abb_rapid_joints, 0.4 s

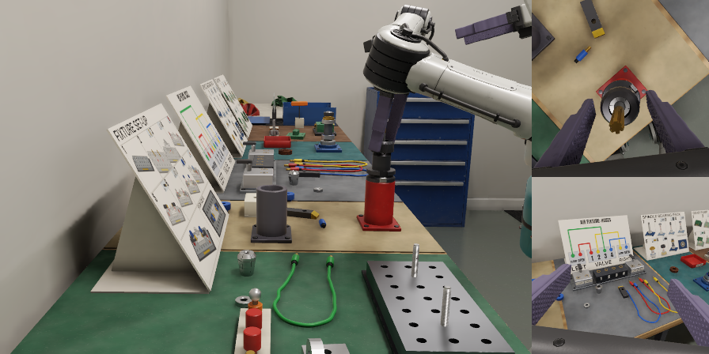R joints 86 110 -11 137 -75 78 47, 320 -356 422, 96 -1 -29, -3 -100 -8, 128. L joints 109 13 -79 95 -81 100 76, 429 -5 187, 20 -3 -98, -13 -99 0, 68. Torso joints 290. Base. Camera 129 1167 380, 43 -87 -22, -89 -45 1
T_ROB_R: MoveAbsJ [86.3,109.6,-11.0,137.1,-74.9,78.4,46.5], vmax, fine, tool0;
T_ROB_R: g_MoveTo 128.0;
T_ROB_L: MoveAbsJ [108.7,12.8,-78.9,94.7,-81.4,100.4,76.4], vmax, fine, tool0;
T_ROB_L: g_MoveTo 67.6;
Set_torso [290.1];
Set_base [0.0,0.0,0.0];

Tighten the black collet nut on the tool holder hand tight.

T_ROB_R: MoveAbsJ [86.6,109.6,-11.3,137.1,-74.9,78.3,46.4], vmax, fine, tool0;
T_ROB_L: MoveAbsJ [110.4,10.0,-83.1,83.2,-71.5,101.8,78.2], vmax, fine, tool0;
